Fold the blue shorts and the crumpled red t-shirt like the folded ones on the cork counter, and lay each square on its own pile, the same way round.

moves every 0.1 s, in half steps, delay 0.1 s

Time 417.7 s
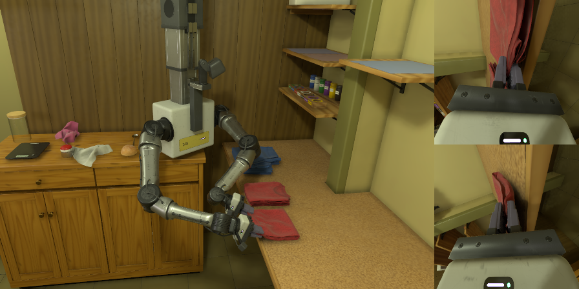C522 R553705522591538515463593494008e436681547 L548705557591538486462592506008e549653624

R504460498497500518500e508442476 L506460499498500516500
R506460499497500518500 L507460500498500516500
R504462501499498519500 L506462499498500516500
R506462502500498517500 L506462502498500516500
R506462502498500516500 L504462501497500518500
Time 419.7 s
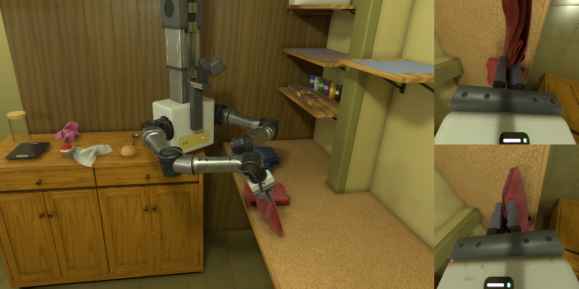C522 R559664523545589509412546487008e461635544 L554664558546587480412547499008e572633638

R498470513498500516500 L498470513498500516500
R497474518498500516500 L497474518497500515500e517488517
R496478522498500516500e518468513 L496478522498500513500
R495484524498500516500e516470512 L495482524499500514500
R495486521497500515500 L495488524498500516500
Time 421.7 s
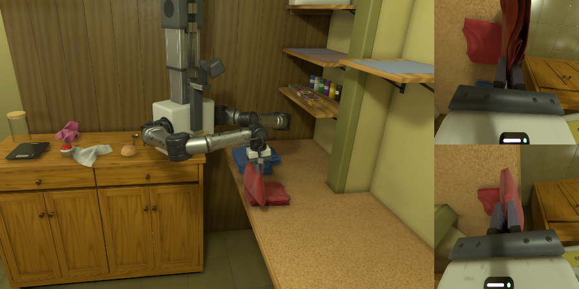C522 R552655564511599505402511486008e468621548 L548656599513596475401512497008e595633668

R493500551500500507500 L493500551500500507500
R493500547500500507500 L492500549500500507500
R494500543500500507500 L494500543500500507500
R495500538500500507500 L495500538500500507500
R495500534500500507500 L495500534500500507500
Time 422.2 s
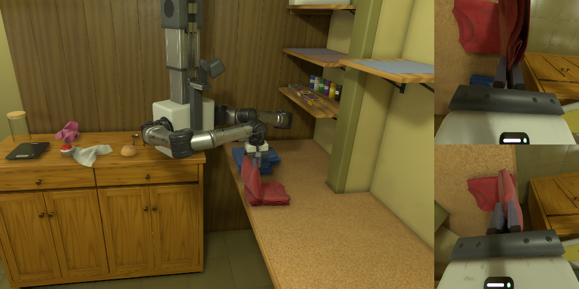C522 R550656578505600504401505486008e471619551 L546655613507596475400507497008e599635678

R496500526500500507500 L496500526501500506500
R496500519 L496500519501500506500
R497500510500500503500
L500500503
hold
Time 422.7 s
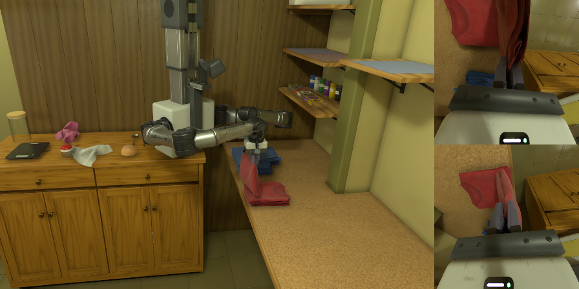C522 R549656584500600504401501486008e474618553 L545656619502597475400502497008e601636683

L500500500
hold
hold
hold
R498502499 L501502498
R496504499 L503504500
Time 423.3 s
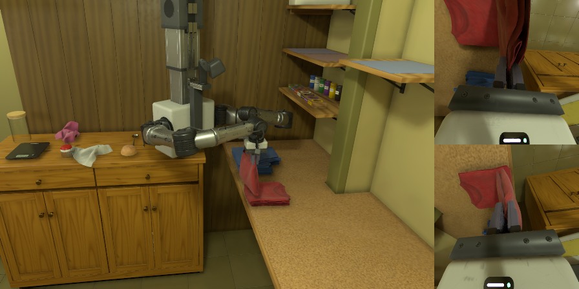C522 R549656584500600504401500486008e474618553 L545656619502597475400502497008e601636683

R491504499 L506506499
R490504500 L507506500
R491506499 L507506500
R491508499 L506506499
R490508497 L506508499
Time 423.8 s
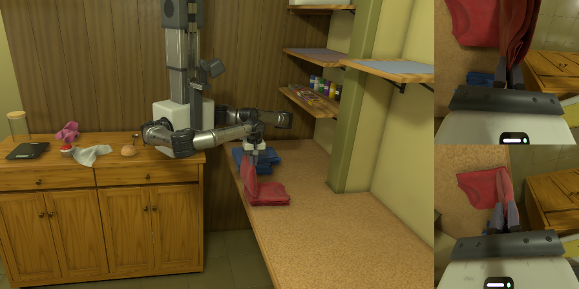C522 R547657584500600504401500486008e472619552 L546657619502597475400502497008e601637684

R491508499 L507510500
R494510501 L507510500
R496510502499498502500 L504508501
R497510500 L503510500499500502500
R500512500499500504500e503498502 L503512500499500504500
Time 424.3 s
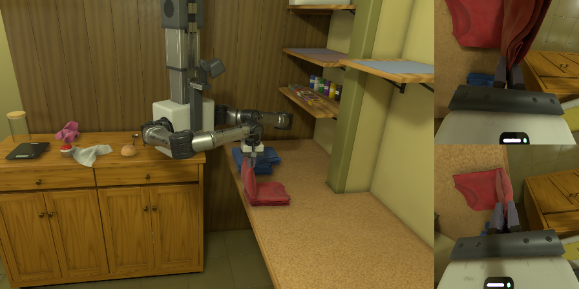C522 R545660584500600503401500486008e471620550 L548660619502597475400502497008e602639686

R501514498500500507500 L502512501498500506500
R503512500 L500512500499500504500
R504514501499500504500 L502514501499500504500
R504514501499502504500 L502516501499500504500
R509514501500500507500 L504516501500500507500
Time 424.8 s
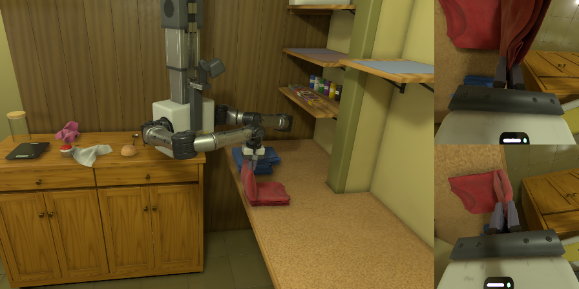C522 R546663584495600503401496486008e472621551 L548663619498596474400497497008e602642688

R512514501499500509500 L507514500499500509500
R516514502499500509500 L512514501499500509500
R518516503499500509500 L515516503499500509500
R520516502499500509500 L518516503499500509500
R523516502499500509500 L519516501499500509500
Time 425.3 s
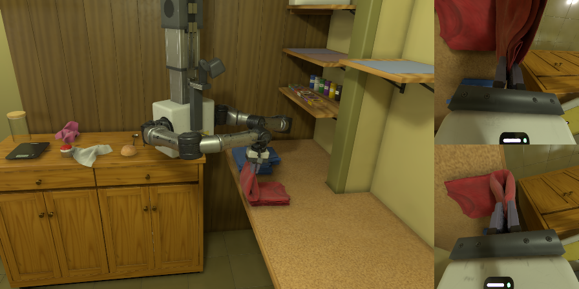C522 R550668584488599502402488486008e478623555 L551668620490596473401489498008e603647693

R525516503497500510500 L520514502499500509500
R525516503497500510500 L519514504497500510500
R525516503499500509500 L519516504499500509500
R525516503500500507500 L518518503499500509500
R526516501500500507500 L520516502499500509500
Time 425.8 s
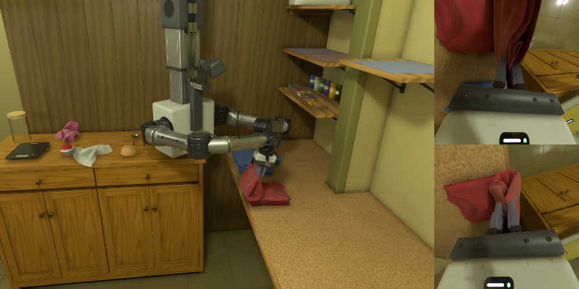C522 R557672585479598501403479486008e487625561 L556672620482594472402481498008e603651701

R526516504499500509500 L522516504500500507500
R526516504499500509500 L522516504500500507500
R525516503497500508500 L519514504499500509500
R519512501497500508500 L515512503499500509500
R515508503500500507500 L512508501500500507500
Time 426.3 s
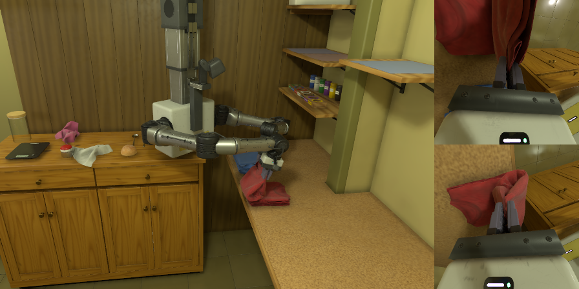C522 R563676586471596499405472487008e496629570 L562676621475592471404473498008e603654707

L506506499
hold
hold
hold
hold
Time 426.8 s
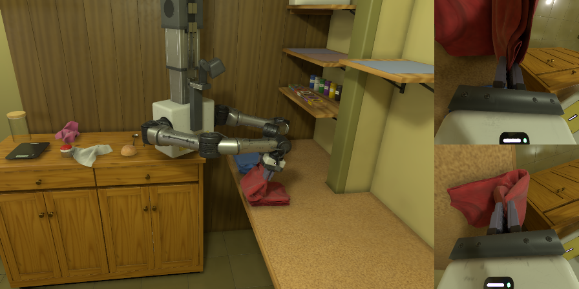C522 R565677586469595500406469487008e498630573 L563677621473592471404471498008e603655709

R500500500
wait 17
R498500499 L497500500 B501501500
R494500498 L493500500 B502502501
R490500497 L490498497 B502503501
R485500497 L486498495 B503505502
R479500495e486490482 L482500494 B505507502
R479500492499502502500 L480500493499502502500 B506508503
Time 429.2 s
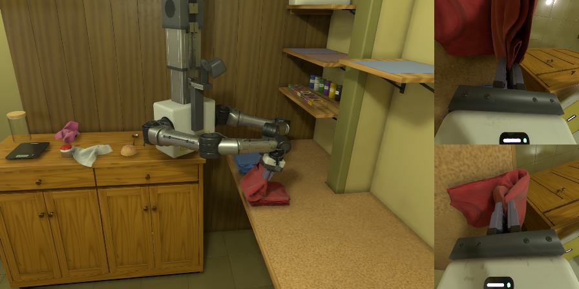C522 R564677586469595499406470486008e499630571 L562677621473592471404471498008e605655708

R475498490 L477500494 B507509503
R470500493 L472500495 B507510503
R466500493500502500500 L467500491500502500500 B508512504
R466500493 L467500491 B509512504
R465498490502502501500 L468500489502502501500 B509513504
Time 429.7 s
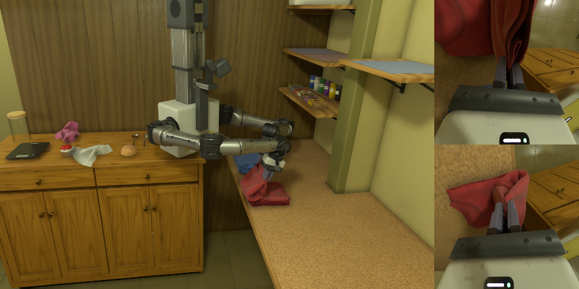C522 R564677586469595499406469487008e500628565 L562677621473591470404471498008e610656706

R464498489 L465500490e498496472 B509513504
R461500492 L463500493500502500500 B509513505
R463500490500502500500 L465498490 B509512505
R464500492 L467500491500502500500 B510512504
R465500490e471492479 L467500491 B509512504
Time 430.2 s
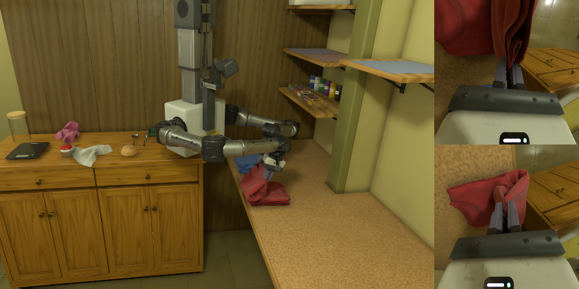C522 R565677586469595499406469486008e502628559 L562677621473592470404471498008e618656701

R467500491500502500500 L467500494500502500500 B508512504
R469500495 L471500496 B508511503
R472500495500502503500 L473500493 B508509503
R476498492 L479500492499502502500 B506508503
R479500495 L482500494 B505507503
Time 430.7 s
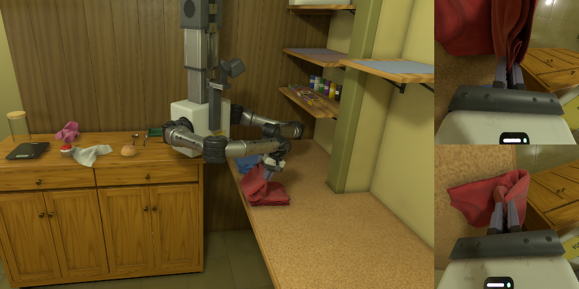C522 R565677586469595499406469486008e504627555 L563677621473592470404471498008e624657697

R483502500500502500500 L483502500 B504505502
R488500496 L488500496 B503504501
R492500497 L492498497 B502503500
hold
hold
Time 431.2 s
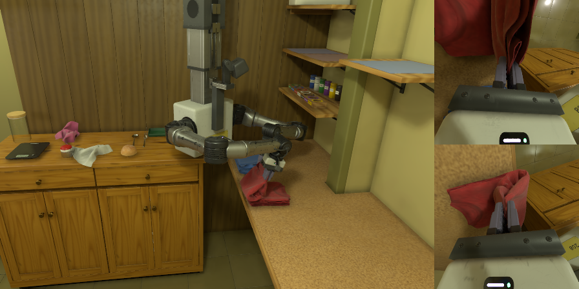C522 R565677586469595499406469487008e505627553 L563677621472591470404470498008e626657695

R498500499
hold
hold
hold
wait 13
R507504500499500504500 L507504500499500504500
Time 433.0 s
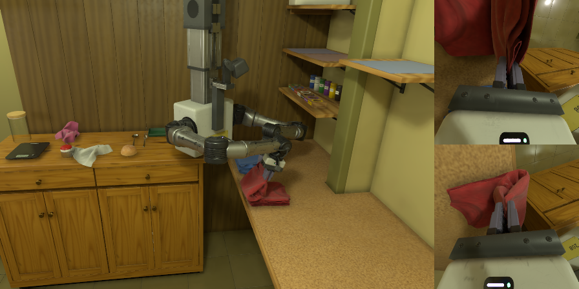C522 R565677586469595499406469487008e505627553 L563677621472591470404470498008e626657695

R516508502500500507500 L516508502500500507500
R524510505500500507500 L524510505500500507500
R526510504499500509500e534496524 L525510503500500507500
R528512503499500509500e538486530 L525512503499500509500
R529512501500500507500e533488529 L526514504499500509500
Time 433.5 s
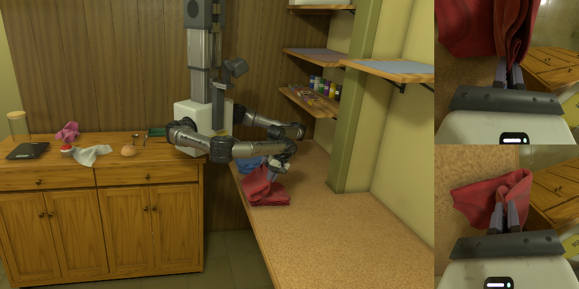C522 R570679587463593499408463487008e510628557 L567679622467589470406465498008e627659700

R528514503500500507500 L526516504499500509500
R525514503497500508500 L525516503500500507500
R522518504497500508500 L520516502500500507500
R522520504500500507500 L520520502500500507500
R520522502500500507500 L520522502498500506500
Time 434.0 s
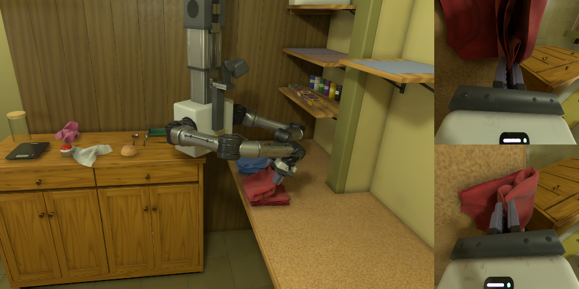C522 R577684588456590498411456488008e519628565 L574684623460586469409458499008e627663708

R520524502498498506500 L519524501498500506500
R519526504498498506500e525508527 L518526503500500507500
R518528503500500507500e525502530 L515526503500500507500
R516524502498500506500e526508529 L515524503
R513522502498500506500e520514524 L513522502499500504500
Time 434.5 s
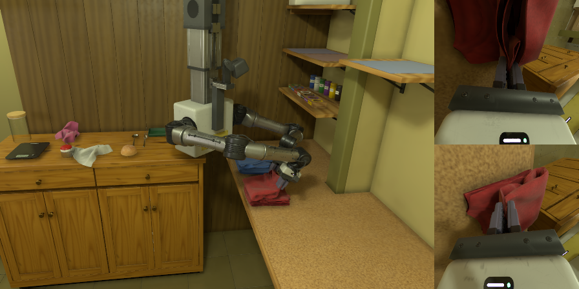C522 R582691588451587497414451487008e526632572 L579690624455583468412452499008e626667714

R512516501498500506500 L510518500500500507500
R509512501499500504500 L507512500500500507500
R504508501500500503500 L504506501
hold
hold
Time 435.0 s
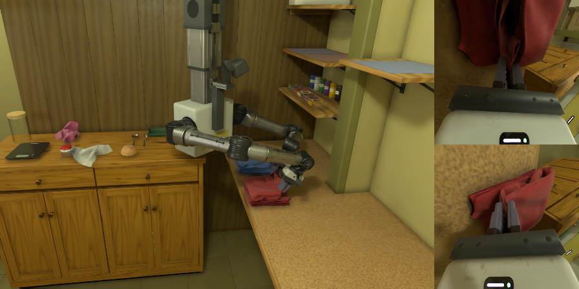C522 R584694589447585497416447488008e530635577 L581694624451581468414449499008e625669716

hold
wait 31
R501502498500500503500 L500504500499500502500
R503506500499500504500 L501508498499500504500
R502510501498500506500 L503508500498500506500
R502508501499500504504 L503506500499500504505
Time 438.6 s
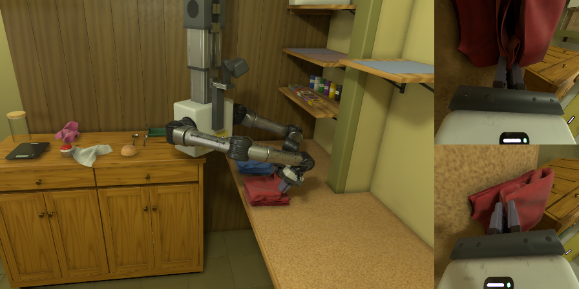C522 R585695588446584497417446488008e531636578 L581695624450581468415447499008e625669717

R503506500500500503500 L503506502500500503500
R503502500499500502509 L502504501500500503510
R502502501499500502500 L503502500
R503502502500500503509 L503502500499500502509
R504502501 L503500500
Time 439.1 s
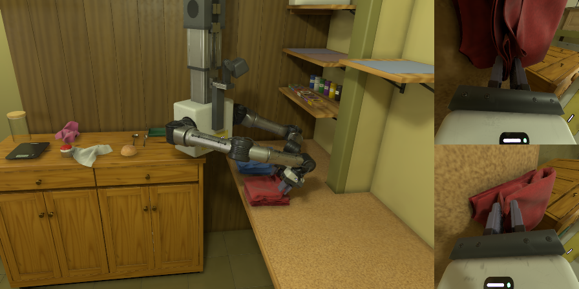C522 R585696589444583496418444488017e533638580 L582696624448579468417445500018e625670718

R504500501 L504500501
R506500499 L507500500
R509500501499500502503 L509500501500500500503
R513500502 L513498502
R518498503500500500500 L518498503
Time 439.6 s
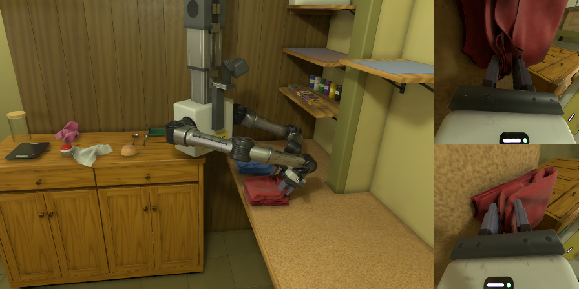C522 R587696589443582496419443488029e534639583 L583696624448579467417444500030e625670718

R519498501 L519498501
R519500501500500500503 L519500501500500500503
R518500503 L519500504
R518498503 L518498503
R516498502 L515498503
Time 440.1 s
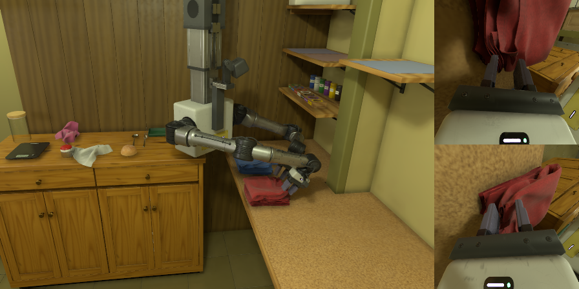C522 R592696589442582496419442488032e538641590 L588696625447579467417444500033e625669720

R513498502500500497503 L512498501500500500503
R510494503499500494500 L512494501501498496500
R510488500500500490500 L510488500501498491500
R510480500501500488500 L510482500501500488500
R509474501502500487500 L509476501501502488500
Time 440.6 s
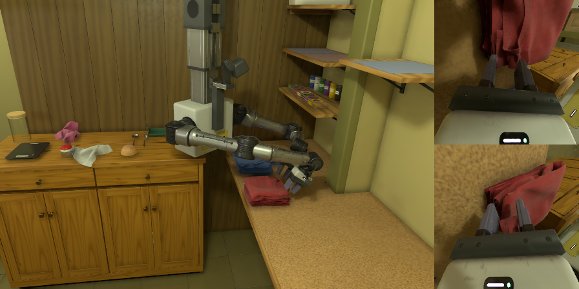C522 R595694590446584496417446488035e540641593 L592694625450580467415447499036e625668721

R509472501502500487500 L509470501502500487500
R507468500503500490504 L507468500502500487504
R507470500503500490500e489470485 L507470500501500488500
R507472500501500488505 L506472502501500488505
R504478501501500488500 L504478501501500488500
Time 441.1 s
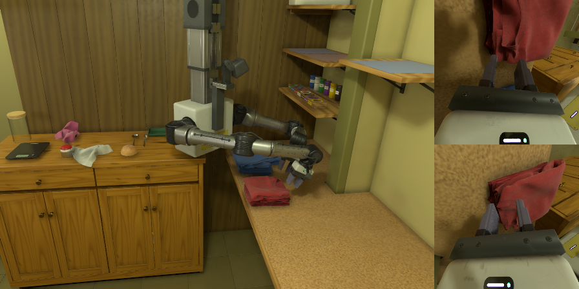C522 R598686590457590498411457487040e537632587 L594686626461587469409458499036e627662719

R503484500503500490500 L503484500503500490500
R503492500500500493500 L503492500502500494500
hold
hold
hold
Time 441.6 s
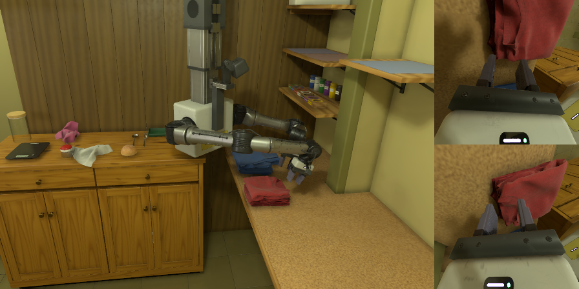C522 R598683590462593498408463487040e535630584 L595683626466589470407464498041e628660717

hold
hold
hold
R494496488501500496500 L500500500500500500503
R486492475501500491500 L500500500500500500504
R481490464501500488500
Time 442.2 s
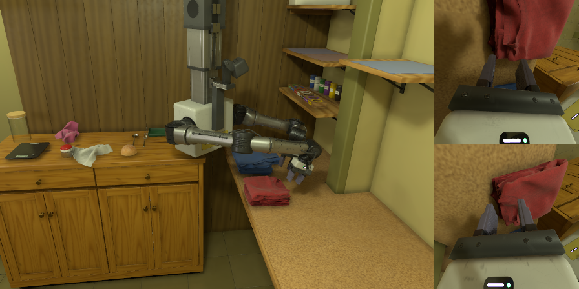C522 R598683590464593498408464487040e534630583 L595683626466589470407464498041e628660717

R479490460499500487500 L498500499500500500506
R477488456498500489500e461478455
R475486453500500490500e462478458
R473486451500500490500e457482457 L497500500504500501500
R471488452501500488500e454486455 L493502500509500501503
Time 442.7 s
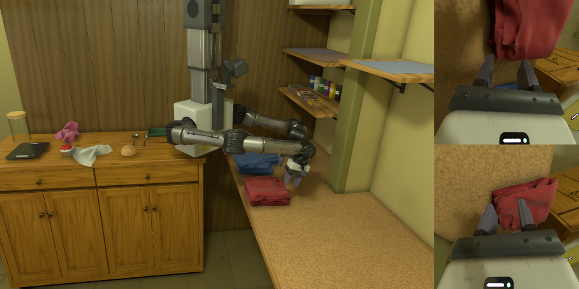C522 R592680578474596498404474487040e524625570 L595683626466589470407464498047e628660717

R468490452501500488500 L488506496510500503500
R466492451500502490503 L484508496510500503500
R461494452499504492500 L479510495510500503500
R456496451500504493505 L476510492510502503500
R447496447499506494500e438490460 L473510493510502503500
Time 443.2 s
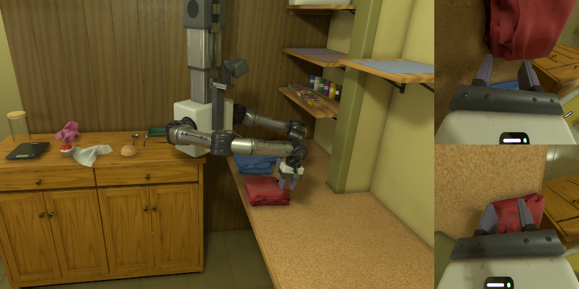C522 R583677565483599498402483488040e510622558 L591685625464591478408462495050e628660712

R439496444501506496500e429486461 L471512492510500503504
R432496444502506494500 L473512490510500503500
R429498441501506496505 L474510491510500503505
R424496441499506494500 L477510494510500503500e498498476
R423496442499506494500 L479510495510500503507
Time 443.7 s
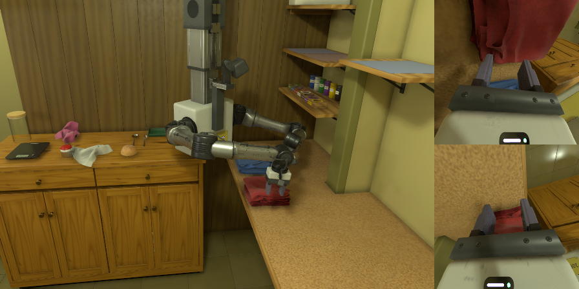C522 R566676550489599499401489494050e491620547 L584688622462592487408461491050e627662704

R425496444501506496500e416498477 L484506496510500503500
R426498445501506496505e420498482 L487504498509500501500
R431498448502506494500e424502485 L494502498506500502500
R435498453502504494500
R442498458499504494500
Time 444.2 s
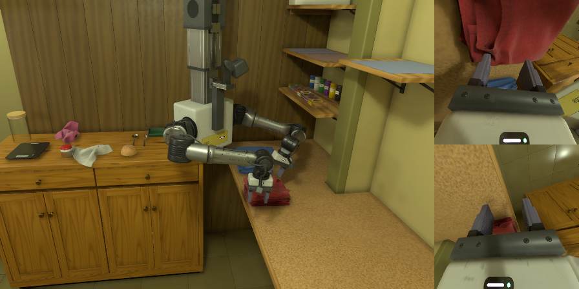C522 R546675535494600500400494499055e468620541 L580689621460591495409460488057e626661699

R450498464499506494505
R462498470501506496500
R472498477501506496500
R484500488
hold
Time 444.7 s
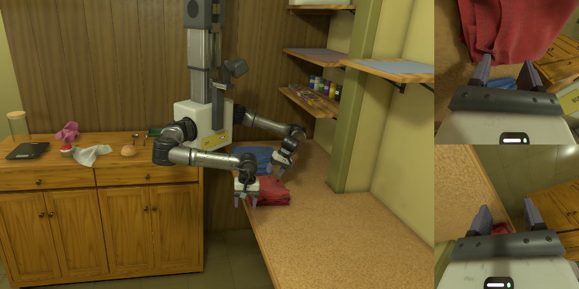C522 R534675525500600500400500504060e454623539 L580689621460591495409459488057e626662699

R500500500
hold
hold
L500508500
L500514500
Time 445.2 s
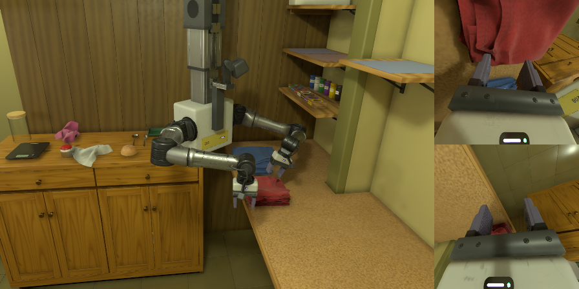C522 R533675525500600500400500504060e453623539 L580689621460591495409459488057e626662699

L500520497
L500524497
L500524497
L501522498
L501516498
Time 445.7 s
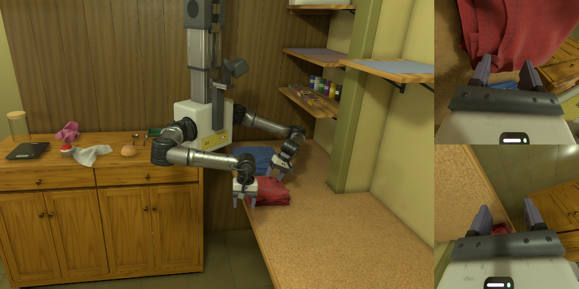C522 R533675525500600500400500504060e453623539 L580695621460591495409459488057e625664699

L500512500
hold
hold
hold
L503500500
L507500500
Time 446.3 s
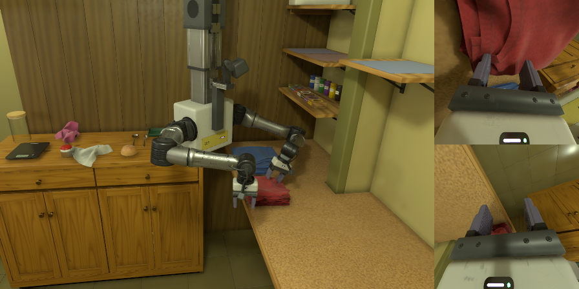C522 R533675525500600500400500504060e453623539 L580697621460591495409459488057e625666700

L509500501
L509500501
L510500503
L510500503
L512500501
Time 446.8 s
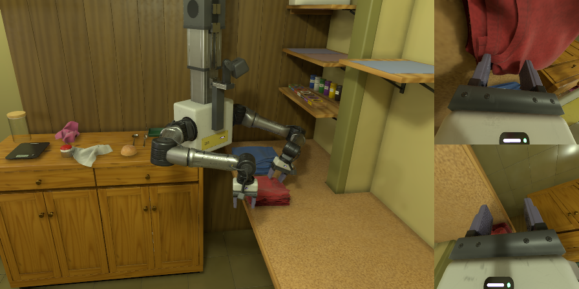C522 R533675525500600500400500504060e453623539 L583697621460591495409459488057e625665701

L512500501
L510500503
L510502503
L509500501
L506494499
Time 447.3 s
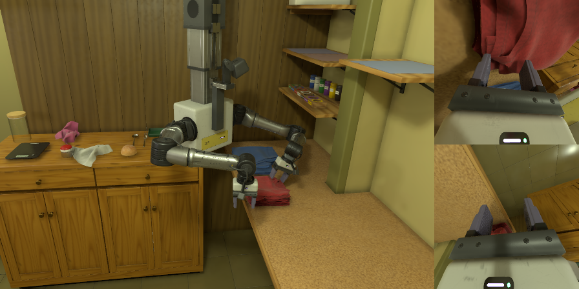C522 R533675525500600500400500504060e453623539 L586698622460591495409459488057e626665702

L504488501
L504480501
L504474501
L503470500
L503470500
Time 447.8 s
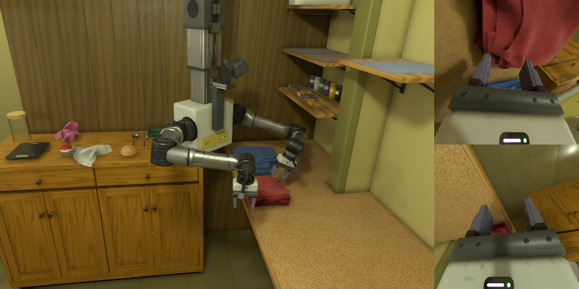C522 R533675525500600500400500504060e453623539 L587693622460591495409459488057e626663702

L503474500
L502482501
L500490500
hold
L500500500
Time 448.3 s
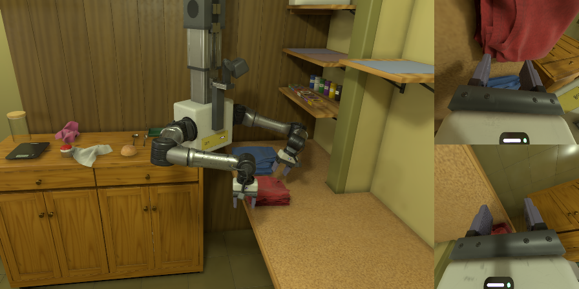C522 R533675525500600500400500504060e453623539 L587688622460591495409459488057e627660702

hold
R500500500500500500503 L500500500498500499503
L501490498501500496500
R500500500500500500505 L501480498500500493507
L500472497501500491500
R500500500500500500503 L500470497501500491510
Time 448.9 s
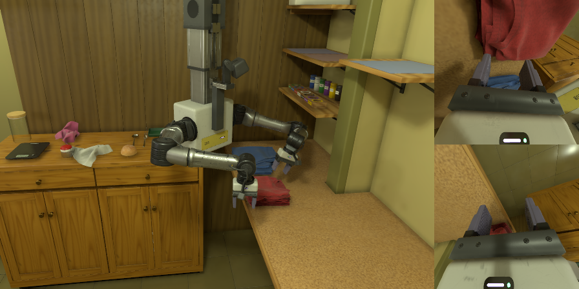C522 R533675525500600500400500504065e453623539 L587685622463593495408463488059e627659701

L498472496501500491500
L496476495501500491503
L491482489501500488500
R500500500500500500505 L483486486502500484500
L472490480503500482500
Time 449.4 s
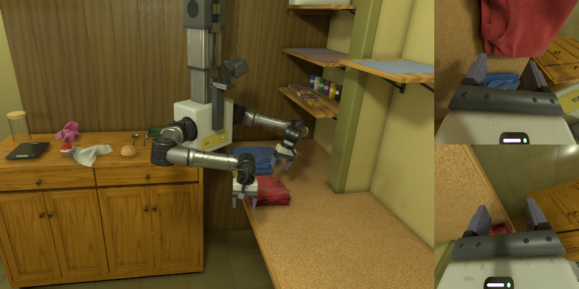C522 R533675525500600500400500504071e453623539 L586678620473596496405472487070e627654696

L463490473502500484505e489476447
L455492470502500484500
R500500500498500499505 L451492469502500484503
L451494469502500484500
L457494471502500484503
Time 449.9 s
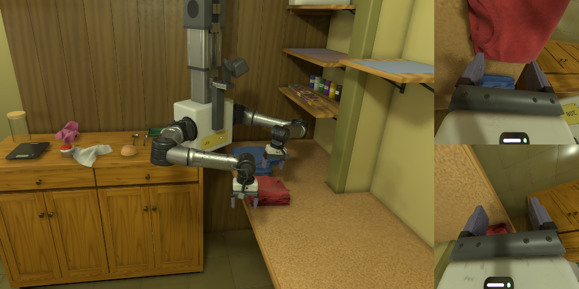C522 R533675525500600500400500504077e453623539 L575676612488599498402488487078e624648682

L465494477502500484500
L474496484502500484500e484470464
R500500500 L489498492e493470483
R500500500500500500503 L497500498
hold
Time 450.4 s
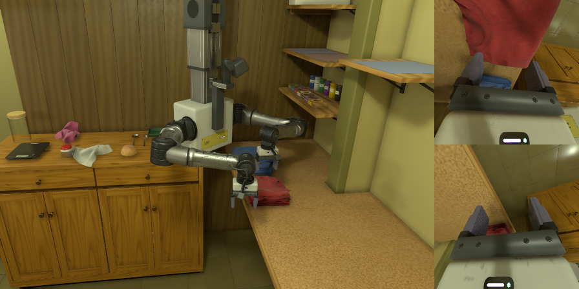C522 R533675525500600500400500504077e453622539 L568675607500600500401500487081e619642670

hold
hold
hold
hold
B498497500
B491488500
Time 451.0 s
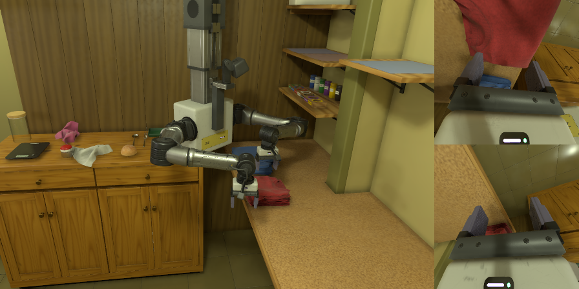C522 R533675525500600500400500504080e453622539 L568675608500600500401500487081e619642670

B482477500
B473466500
B468458500
B465454500
R500500497 B465456500
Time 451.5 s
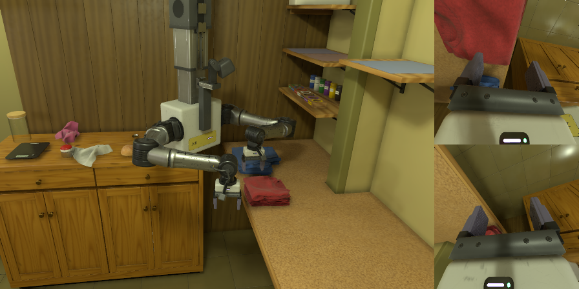C522 R513675522500600500400500504080e436622537 L548675605500600500401500487081e602642668

B469460500
B475468500
B483479500
B493491500
L507498500
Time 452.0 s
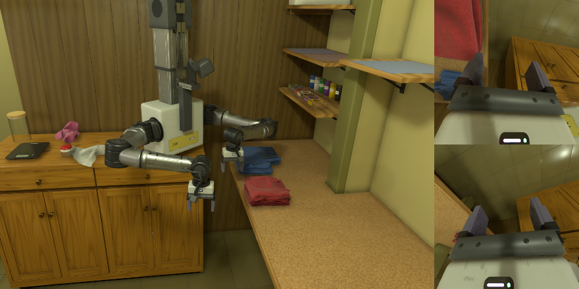C522 R490675519500600500400500505080e411622534 L524675602500600500401500487081e577642665

hold
hold
hold
hold
hold
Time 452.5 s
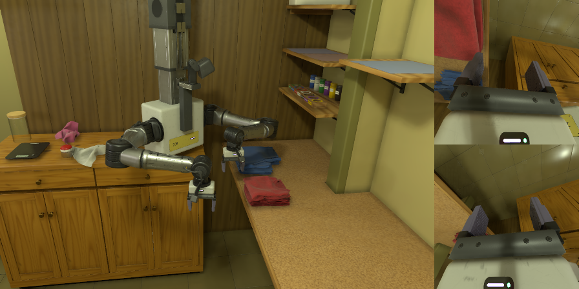C522 R491675519500600500400500504080e411623534 L526675602500600500401500487081e577642665

hold
hold
hold
hold
hold
